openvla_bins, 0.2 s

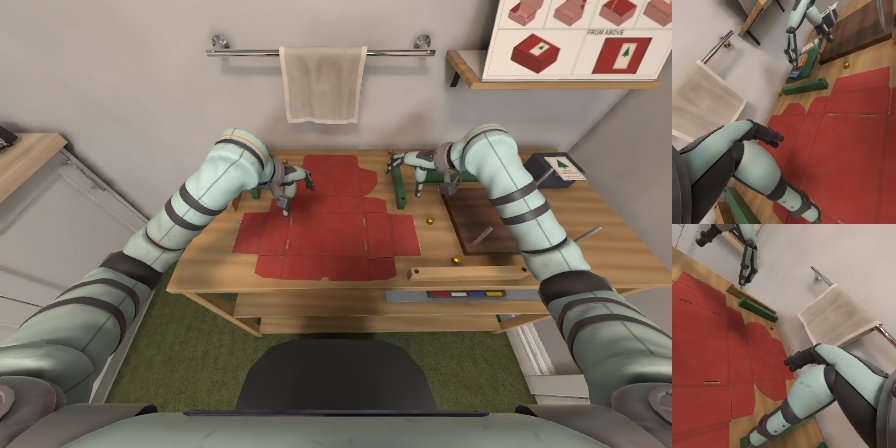R 173 -109 576, -12 46 88, -68 -68 27, 81, tips 13 -10 103, 18 89 104, 3 90 105. L -88 -59 533, 0 58 82, -52 70 -49, 81, tips 13 10 103, 18 -89 104, 3 -90 105. Base. Head 0 50. Camera 583, 0 -57 -82

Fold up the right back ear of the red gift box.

128 128 128 128 128 128 255 128 128 128 128 128 128 128 128 128 128 128 128 128 128 128 255 128 128 128 128 128 128 128 128 128 135 146 129 128 128
